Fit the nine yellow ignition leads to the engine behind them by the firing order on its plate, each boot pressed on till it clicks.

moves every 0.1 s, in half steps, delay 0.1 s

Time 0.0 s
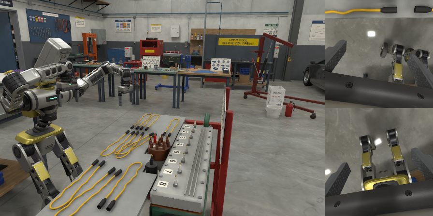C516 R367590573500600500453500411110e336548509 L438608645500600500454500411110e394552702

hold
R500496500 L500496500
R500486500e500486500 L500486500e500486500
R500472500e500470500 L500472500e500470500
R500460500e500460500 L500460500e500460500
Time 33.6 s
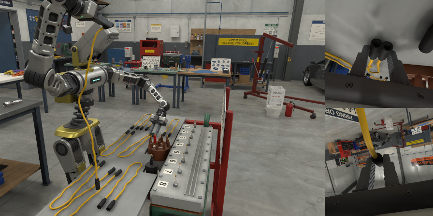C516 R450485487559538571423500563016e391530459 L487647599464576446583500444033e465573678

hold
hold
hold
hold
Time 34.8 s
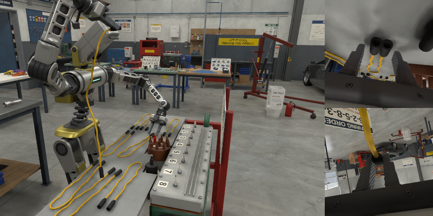C516 R455488509566556551439500579016e395521464 L487643599465577446583499445050e465570680

R513528569486526523500 L502410522516500491495
R512534559488526522500 L503408534523498487500
R510540551488526524500 L504412545528498482492
R509546541489526526500 L506418550531496479500
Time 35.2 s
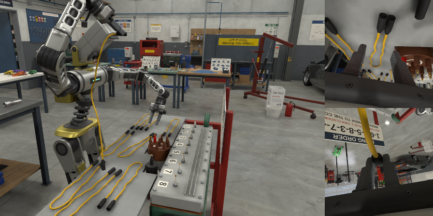C516 R458494523563571531456500590016e401513471 L488624605472586457584500445042e462558686

R507552531489526526500e516474527 L507426554532496481500
R506560521491524525500e512482520 L506436559532494481500
R504564513493524527500e506486515 L508448564532492481500
R502570506494524529500e501488512 L508468574531490483500
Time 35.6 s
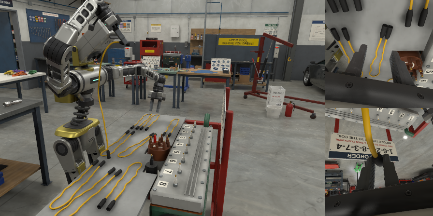C516 R459506530553584514473500596016e404508476 L489609617488597478586499449042e457551691

R501572502495524528500 L509484585529486486500
R500574500497524528500 L510492597524482489500
R502576499497524528500 L512492601519480493500
R502574499497524528500 L510490587510482497500
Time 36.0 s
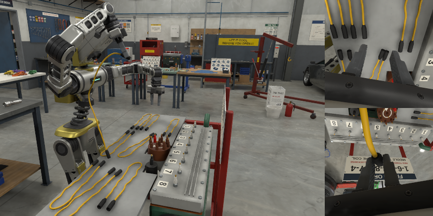C516 R460522530536593503492500600016e407509477 L491605636499600497591499459042e448551698

R500574500500524529500 L507490562504486499500
R502574499502526529500 L503494532502492499500
R504572501502526529500 L501498510
R507570502503526526500e524514504
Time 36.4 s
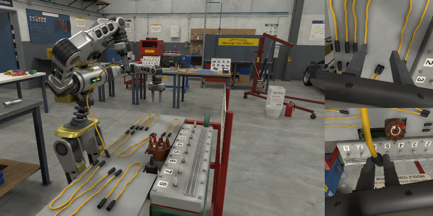C516 R460540530513599498513500599016e413512478 L492603647500600500594500467042e443551701

R509568504505526526500e522516504
R512566505506528523500
R517562508506528521500
R521558509507530519500
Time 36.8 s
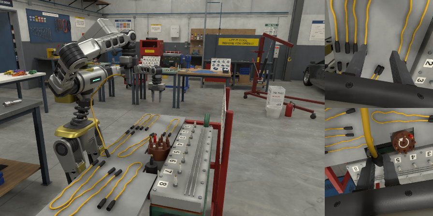C516 R462553531497600501531500595016e418516479 L492604648500600500594500467042e443552701

R525556509509530518500
R530554510509532516500
R533550514509532516500
R535548515510534514500
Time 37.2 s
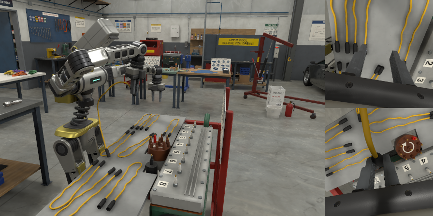C516 R468565533484598509552500585016e425522481 L492603647500600500594500467042e443552701

R537544514509534510500
R539544514509534510500
R540544516511534509500
R540544516511534509500
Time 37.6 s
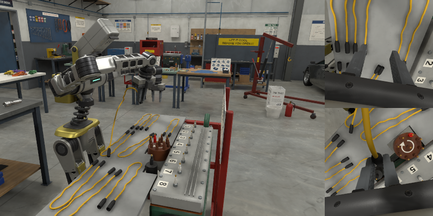C516 R476575537479596521572500569016e430528483 L492603647500600500594500467042e443552701

R540542516511534509500
R540542516512534507500
R542542515512534505500
R541544513514534504500
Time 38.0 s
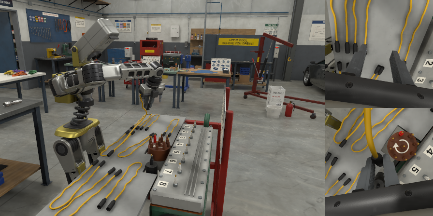C516 R485585540481592534587500549016e434535484 L492604647500600500594500467042e443552701

R540544516514534506500
R540544516514536504500
R540542516513534503500
R541542513515534502500
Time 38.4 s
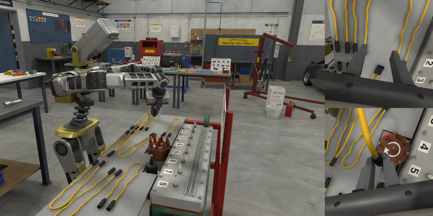C516 R494594543488587547597500524016e437542485 L492604647500600500594500467042e443552701

R542542515515534502500
R542542515515536500500
R540542516515534500500
R541544513514534498500
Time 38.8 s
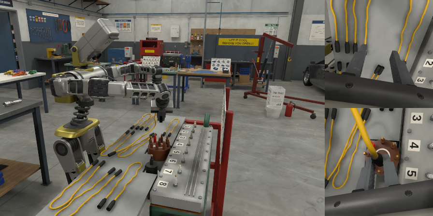C516 R503604547500581558600500499016e438550485 L492604647500600500594500467042e443552701

R539548514514532498500
R530556512512526497500
R521564509508518498500
R509560504504510499500
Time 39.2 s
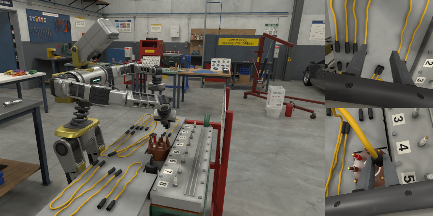C516 R510615549514576564597500478016e438558486 L492604647500600500594500467042e443552701

R502548501
R500528500
hold
hold
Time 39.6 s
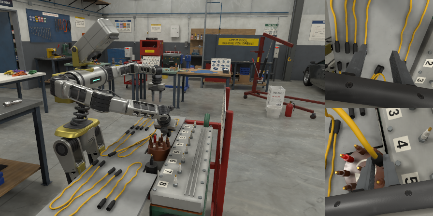C516 R511624550517575564597500475016e439562487 L492604647500600500594500467042e443552701

hold
hold
R502508499
R502516499501500502500
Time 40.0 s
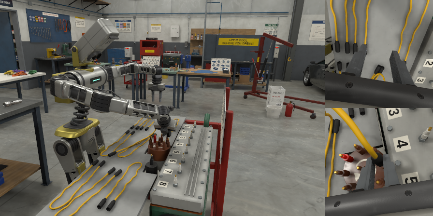C516 R511624550516575564597500475016e439562487 L492603647500600500594500467042e443552701

R500520500
R500518500
R500518500
R500516500
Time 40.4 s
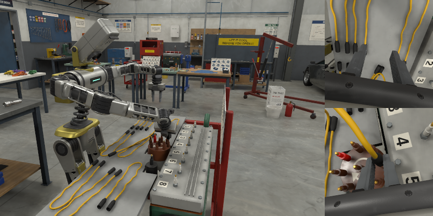C516 R511628550516575564597501475016e439565488 L492603647500600500594500467042e443552701

R500514500
R500514500
hold
R499510498
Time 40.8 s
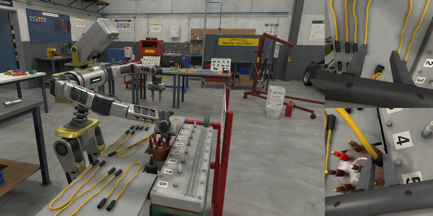C516 R512630550516575565597501475016e439566489 L492603647500600500594500467042e443552701

hold
hold
R499516498
R499520498
R499522498
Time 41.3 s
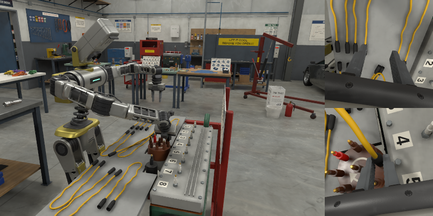C516 R512631550516574565597501475016e439567489 L492603648500600500594500467042e443552701

R499524498
hold
hold
R498526499
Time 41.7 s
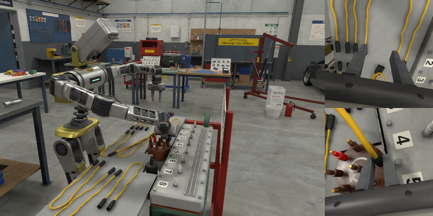C516 R512631550517574565597500475016e439567489 L492603647501600500594499467042e443552701

R498530499
R498538499
R498546499
R499546498
R498544499
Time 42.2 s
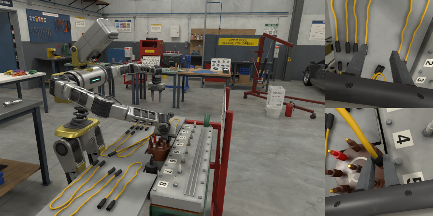C516 R512632550517573566597500475016e439569490 L492603648501600500594499467042e443552701

hold
R498542499
R498530499
R498516499
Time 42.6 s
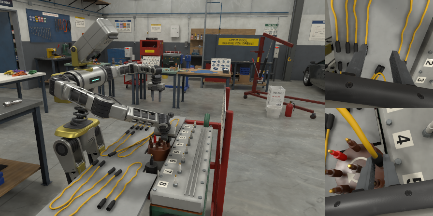C516 R512632550517573566597500475016e439569489 L492603648501600500594499467042e443552701

R498504499
R498494499
R498492499
hold
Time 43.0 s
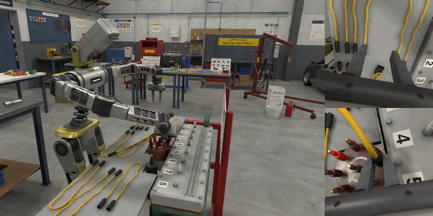C516 R512632550516575564597501475016e439567489 L492604648500600500594500467042e443552701

hold
R498492499501500502511
hold
hold
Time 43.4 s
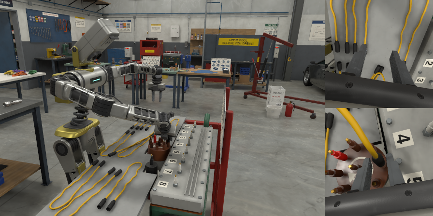C516 R511631550516575564597501475027e439567489 L492603647500600500594500467042e443552701

hold
R499492490 L494504487496502501500
R495476474499500498500 L482508464492504502500e507494494
R490456457 L470512436487506506500e518492489
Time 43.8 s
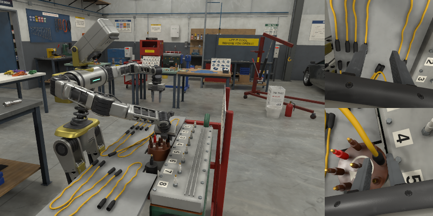C516 R511629547516575564597501475027e438565487 L490604644500600497594500466042e444551700

R485440446499500498500 L459514414483508507500e525496485
R483428440 L452518403481510507500e530500481
R482422436500496500500 L452518401481510507500e533498478
R479430441498488501503 L452518401480510510500
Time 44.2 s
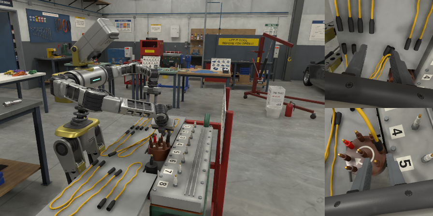C516 R507614534517575564597500475027e432557477 L481608624494599485591500460042e450550696

R476454453496476501500 L454518401480510510500
R476476465492468502504 L454518401480510510500
R476492473492464502500 L454518401480508510500
R475496478492462500500 L452518401480508510500
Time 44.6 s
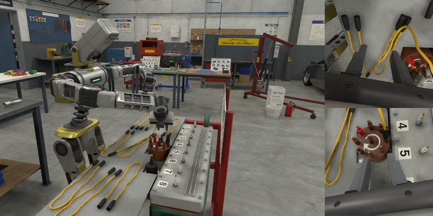C516 R502607526502578562600500497031e431554477 L471612603485595472588500453042e460552688

R475498478492462500500 L452518401480510510500e548510443
R477498477491464498504 L454516401482510509500
R478498479491464498500 L454516401482510509500
R475498478491464498500 L454518401480510512503
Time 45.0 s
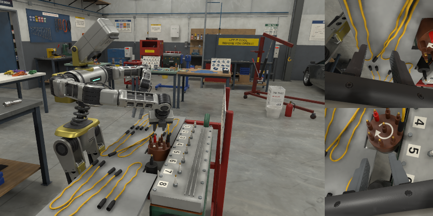C516 R497606521486582556597500524035e434553480 L460615581476589461585500447042e471555674

R475498478491464498500 L454518403480510512500
R475498478493464498503 L456518402482508511508
R477498477493464498500 L456518402482508511500e526532416
R477498477493464496500 L454518401482510511509
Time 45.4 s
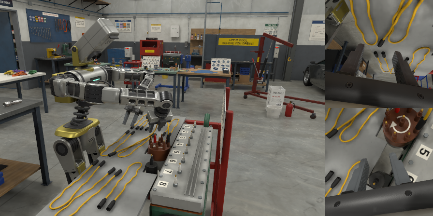C516 R492606516474585546587500549038e435551481 L450619560465580452581500441051e478563657

R477498477493464496500 L454518403482510511500
R477498477493464496500 L457520404483508513508
R477498477495464495500 L458528410485508513500
R477498477494464493500 L468538430488506508500
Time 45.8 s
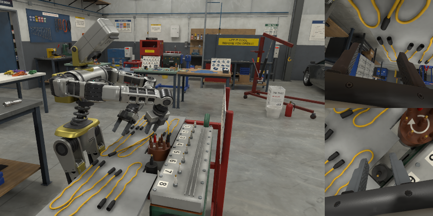C516 R487605511466588533570500571038e434549481 L440624540454570446576501435068e479574639

R477500477494464493500 L483546461493504504500
R477500477494464493503 L496540485
R478500479496464493500 L501520496
R477498477496464493500
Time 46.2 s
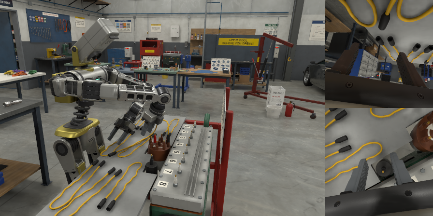C516 R482605507464591520548500587041e432547478 L437631534451567445575500434068e477580634

R477498477496464493500
R477500477498464492500
R477500477498464494500
R477500477498464494500
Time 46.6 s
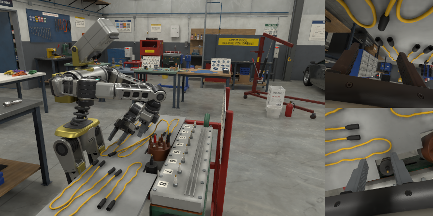C516 R477605501465593508523500597041e428546474 L437631534451568445575500434068e477580634

R477500477498462492500
R477500477500464492500
R477500477500464492500
R479498477500464492500e472486481
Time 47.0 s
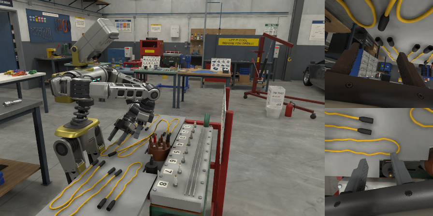C516 R472605497470595498495500600041e422545470 L437631534451568445575500434068e477580634

R480498479502464491500e469490479
R478500479502464493500
R477500477502464493500
R477498477502464493500
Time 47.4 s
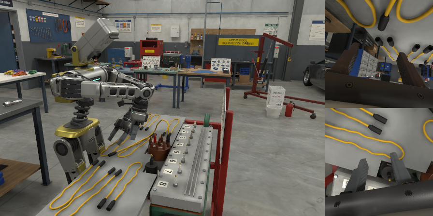C516 R467605492477597492468500595041e415543465 L437631534451568445575500434068e477580634

R478498479504464493500
R478500479504464493500
R477500477504464493500
R477498477505464495500
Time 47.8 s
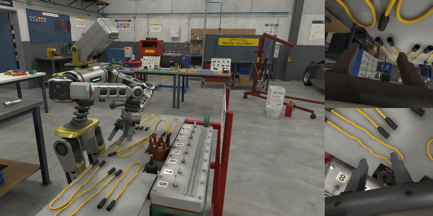C516 R461605486486599490441500581041e406544460 L437631534451568445575500434068e477580634

R480498479505464495500
R480498479505464495500
R477498477507464494500
R477498477507464496500
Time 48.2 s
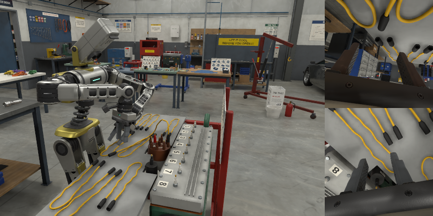C516 R457604482492599491423500564041e396546457 L437631534451568445575500434068e477580634

R478498479507464496500
R478498479507464496500
R478498479507464496500
R477500477507464496500
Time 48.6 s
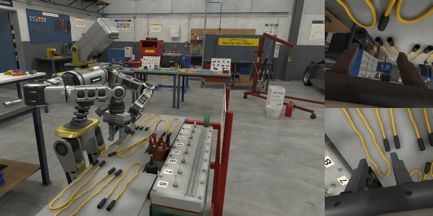C516 R452604478498600495409500541041e386548455 L437631534451568445575500434068e477580634

R478500479508464498500
R481498483506470498500
R486498485504476499500
R491500490504484501500
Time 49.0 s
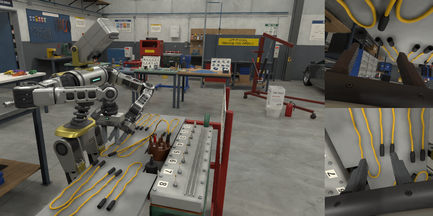C516 R448604474500600499402501519041e379550454 L437631534451568445575500434068e477580634

R495500495502492501500
R498500499500498500500
R500500500
hold
